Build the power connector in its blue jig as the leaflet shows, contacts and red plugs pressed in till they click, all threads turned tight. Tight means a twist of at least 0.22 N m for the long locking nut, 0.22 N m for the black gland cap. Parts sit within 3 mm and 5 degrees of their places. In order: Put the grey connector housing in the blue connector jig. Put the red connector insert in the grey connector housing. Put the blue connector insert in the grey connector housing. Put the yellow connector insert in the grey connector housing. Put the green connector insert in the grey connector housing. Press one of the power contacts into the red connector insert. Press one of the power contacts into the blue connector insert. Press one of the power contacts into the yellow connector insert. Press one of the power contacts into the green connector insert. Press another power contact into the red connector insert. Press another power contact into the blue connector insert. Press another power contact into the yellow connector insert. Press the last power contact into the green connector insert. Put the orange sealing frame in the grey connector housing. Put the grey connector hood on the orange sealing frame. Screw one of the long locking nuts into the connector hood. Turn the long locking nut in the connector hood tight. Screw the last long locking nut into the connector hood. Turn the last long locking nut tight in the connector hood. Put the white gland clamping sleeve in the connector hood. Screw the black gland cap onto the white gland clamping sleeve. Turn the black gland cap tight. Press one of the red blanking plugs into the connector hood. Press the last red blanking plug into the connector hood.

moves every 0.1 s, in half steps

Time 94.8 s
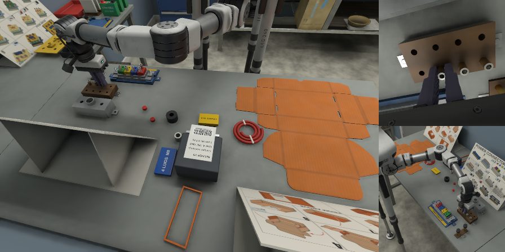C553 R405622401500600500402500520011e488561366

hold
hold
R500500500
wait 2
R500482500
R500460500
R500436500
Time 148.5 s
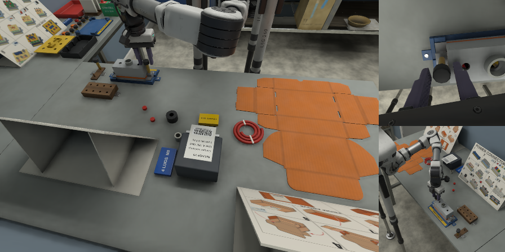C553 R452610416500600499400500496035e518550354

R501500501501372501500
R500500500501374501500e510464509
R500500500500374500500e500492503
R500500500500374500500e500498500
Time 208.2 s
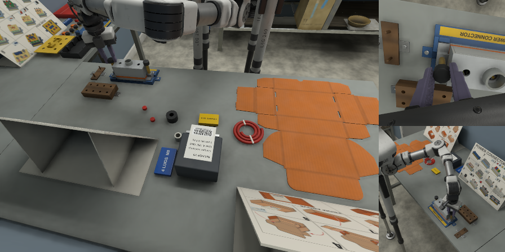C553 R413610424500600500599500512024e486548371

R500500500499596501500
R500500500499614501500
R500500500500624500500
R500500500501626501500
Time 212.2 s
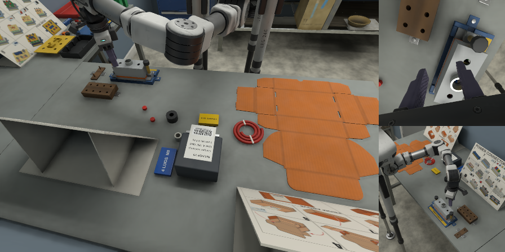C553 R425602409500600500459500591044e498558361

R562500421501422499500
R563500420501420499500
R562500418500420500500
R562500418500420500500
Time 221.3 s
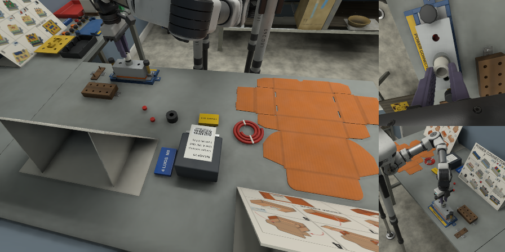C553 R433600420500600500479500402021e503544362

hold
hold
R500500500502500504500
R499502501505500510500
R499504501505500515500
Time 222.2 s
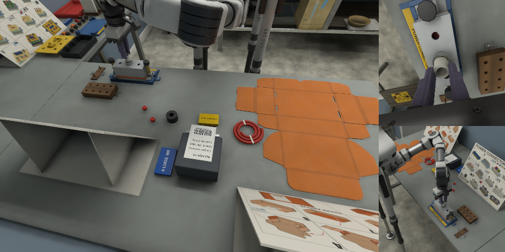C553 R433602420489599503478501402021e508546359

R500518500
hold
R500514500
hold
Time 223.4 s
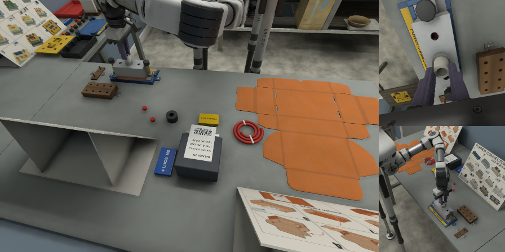C553 R433603420488599503478500402021e508546359

R500512500
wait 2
R500508500
R500506500
R499504499
R498504496
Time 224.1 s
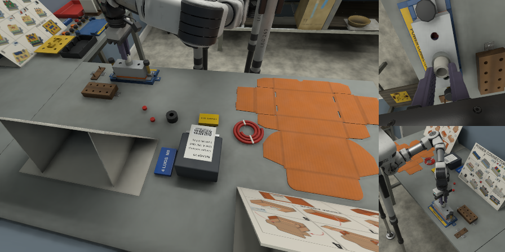C553 R433603420488599503478500402021e508546359

R500504497
R503504497
R503504500
R504504501
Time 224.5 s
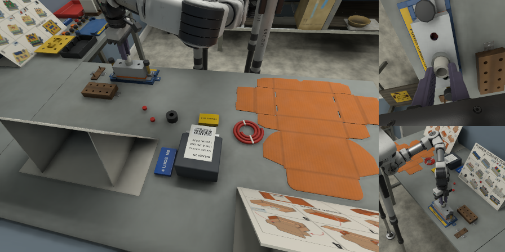C553 R433603420488599503478500402021e508546359

R503504503
R502504504
R499504504
R497504503
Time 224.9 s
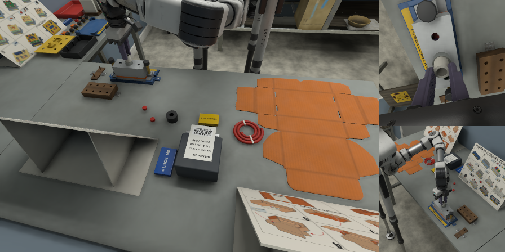C553 R433603420488599503478500402021e508546359

R496504502
R496504499
hold
R497504497
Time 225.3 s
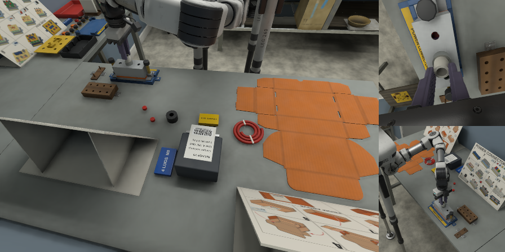C553 R432603420489599503478501402021e508546359

R498504496
hold
R501502499
R503502500
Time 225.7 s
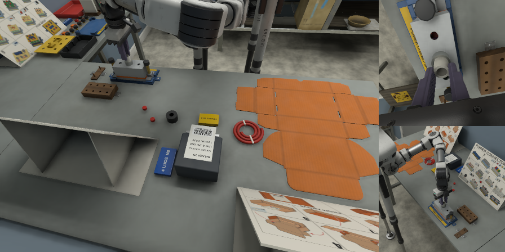C553 R432603420488599503478501402021e508547359

R503504500
R503506500
R503506500
hold
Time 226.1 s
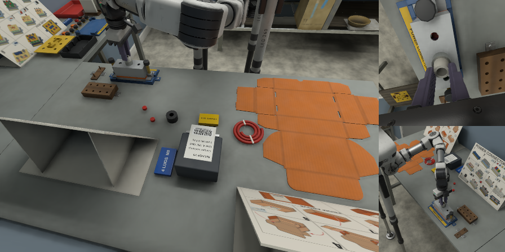C553 R432604420488599503478501402021e508547359

R501502499
hold
R501502499
R501510499
R503518500500500500517
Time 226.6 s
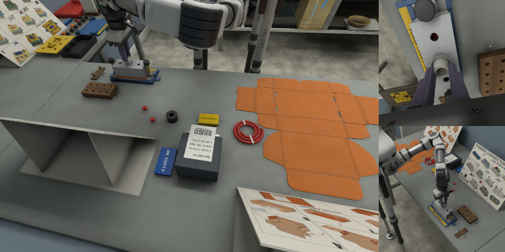C553 R432605420488599503478501402021e508547358

R503516500
hold
hold
hold
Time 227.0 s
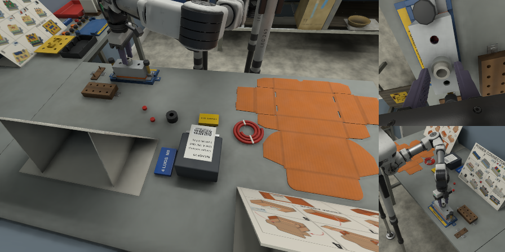C553 R433607420488599503478501402038e508548358

hold
R500496500
R500484500
R501470496500500500524
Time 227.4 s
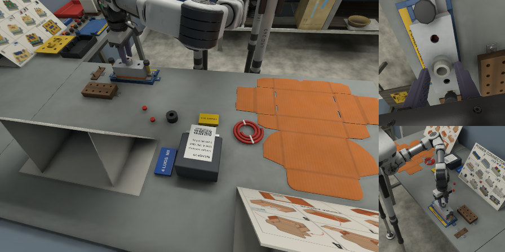C553 R433605420488599503478501402038e508548358

R508464485
R518470471500498497500
R531484456
R542496438498500496500
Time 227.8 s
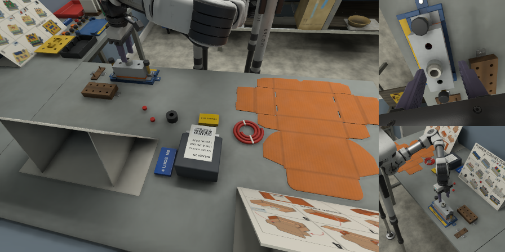C553 R437600413489599503479501402058e514546357

R553500419498500496500
R565500402497500495500
R573500393498500493500
R574500389498500493500e609524482
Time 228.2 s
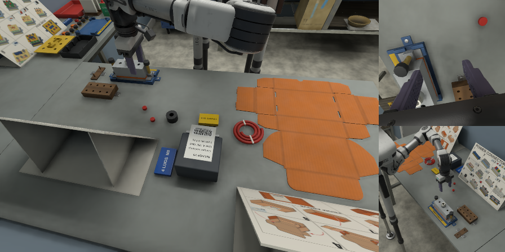C553 R451600394493600502479501402062e533548352

R574500389498500493500e606526489
R574502389497500495500
R569500395497500495500
R564502404497500495500
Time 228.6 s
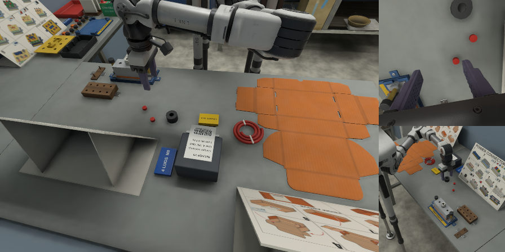C553 R467600372496600501479500402062e554553351

R556514416498500493500
R548528428
R535550448498500496500
R523564465
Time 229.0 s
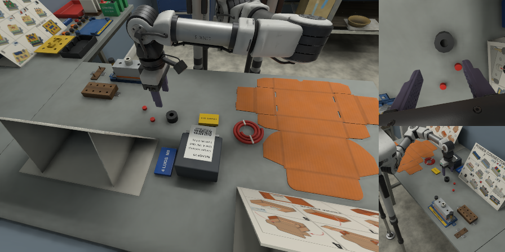C553 R476607359500600500479500402062e566557353

R510560482
R502542494
R500522500
hold
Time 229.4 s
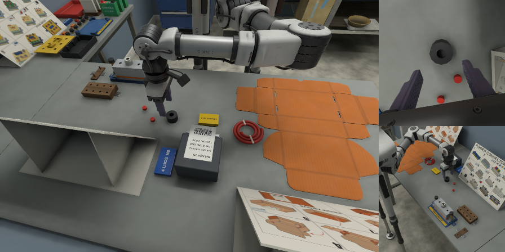C553 R477615358500600500479500402062e567562353

hold
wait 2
R508512497
R517528493
R518544492
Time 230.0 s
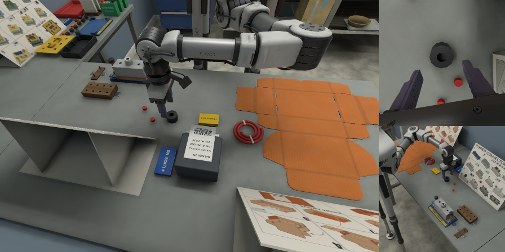C553 R479617357500600500479500402062e569563353

R512552495
R504548498
R500536500
R500520500
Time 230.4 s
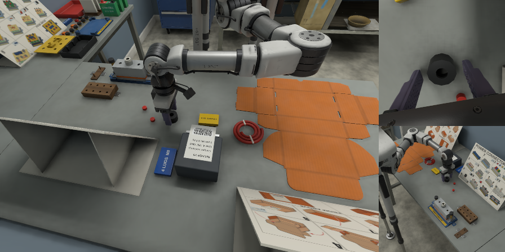C553 R480627356500600500479500402062e571567353

hold
hold
R501500499500500500460
R501500499500500500460
R500500500500500500460
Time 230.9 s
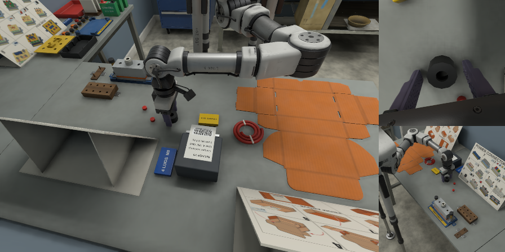C553 R480628356500600500479500402059e571568353

R500500500500500500460
R500500500500500500460
R500500500500500500490
R500500500500500500490
R500500500500500500490
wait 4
R500480500
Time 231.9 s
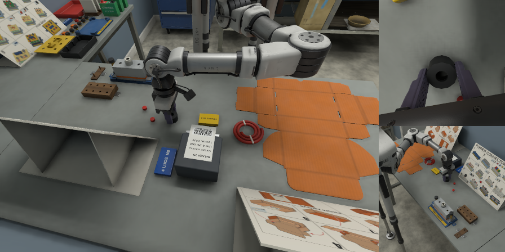C553 R480628356500600500479500402041e571568353

R500456500
R500426500e500468503
R500408500500498500500e499460504
R495400509500492500500e489454504
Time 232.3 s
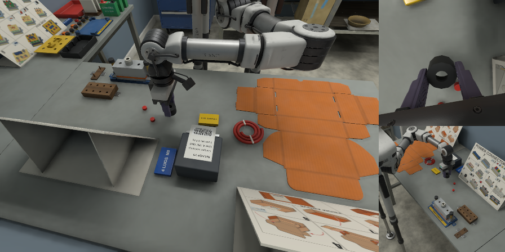C553 R480614356500600500479500402041e571562354

R488402519500482500500
R477422535501468499500
R465446549501454499500
R457472561500444500500
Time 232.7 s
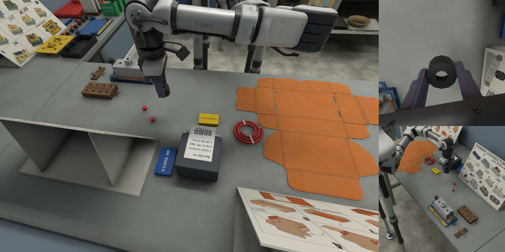C553 R476598363500600500500500400041e565551354

R450488568500436500500
R448498574500430500500
R445502580500428500500e426474499
R444502581501426501500e420490496
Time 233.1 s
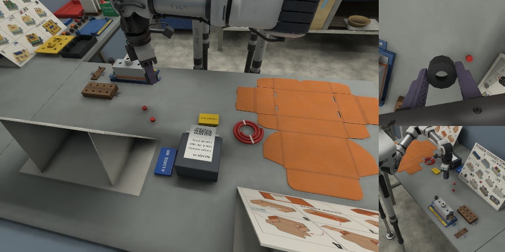C553 R465596377500600500546499411041e552543354

R443500580501424501500e413502495
R444498579500424500500e411498501
R444500581500424500500e408504504
R444500581500424500500e409500510
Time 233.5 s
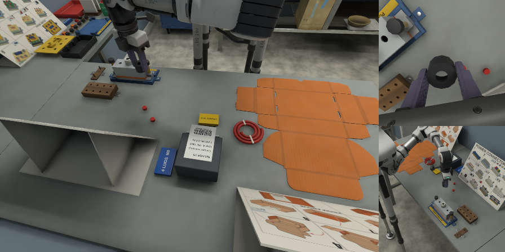C553 R453596394501600500584499446041e534542354

R443500580501424501500e411490520
R443500580500424503500e408500523
R444500579500426500500e411496528
R451500571500432500500e421496529
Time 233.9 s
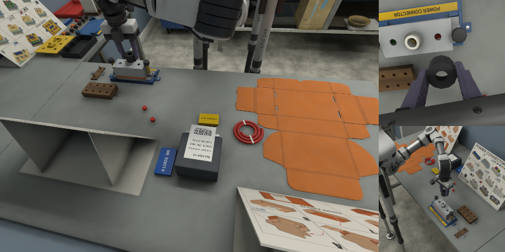C553 R440597410500600500600500496041e515542358

R458500559500442500500e432506525
R470504543501458501500e450514517
R479508530501472501500e467508513
R490518515500484500500
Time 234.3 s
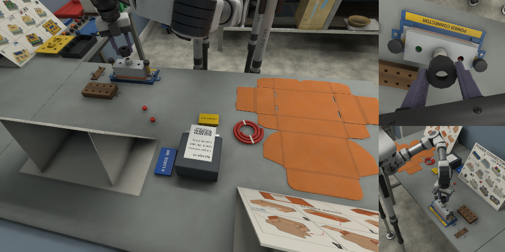C553 R433597419500600500596500528041e504543362

R496522507
R499518501
hold
hold
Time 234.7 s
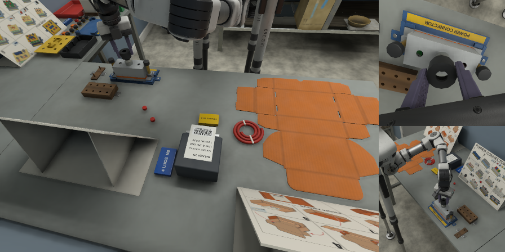C553 R433601420500600500595500531041e502544362

hold
R501510499
R503520500
R503526500
R500526500
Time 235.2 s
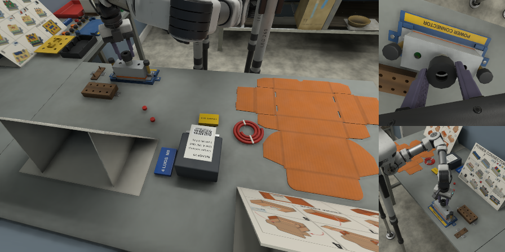C553 R433604420500600500595500530041e502545362

R500524500
R500520500
R500520500500500500500
hold
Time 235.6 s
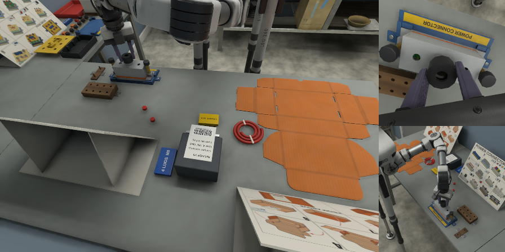C553 R433606420499600499595501531041e503545361

hold
R500504500
R499492499
hold
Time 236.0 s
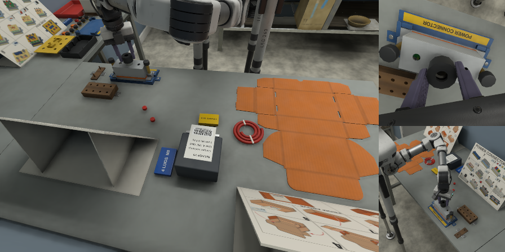C553 R433605420500600500595500531041e503545362

R500498500
R500512500
R500522500
R500518500
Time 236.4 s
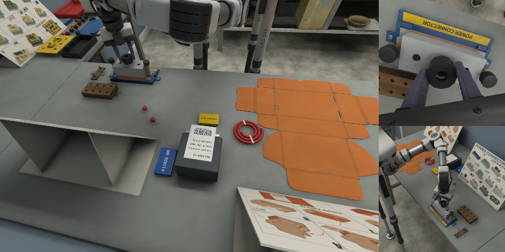C553 R433607420500600500595500530041e502546361

hold
hold
R500504500500542500500
R500504500500584500500e495528493
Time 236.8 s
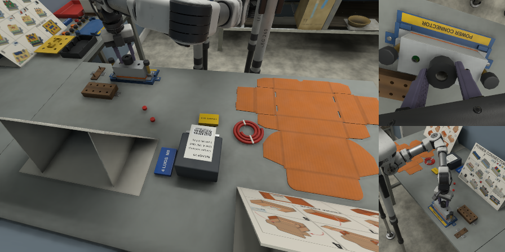C553 R433607420500600500598500522041e502547361

R499504499500612500500
R499504499500622500500
R499504499500628500500e493538493
R499504499500628500500
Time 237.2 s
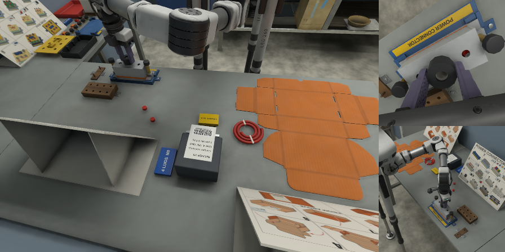C553 R433608420500600500582500443041e500553360

R499504499501628501500
R499504499501628501500
R499504499499628501500
R499504499500628503500e493534499
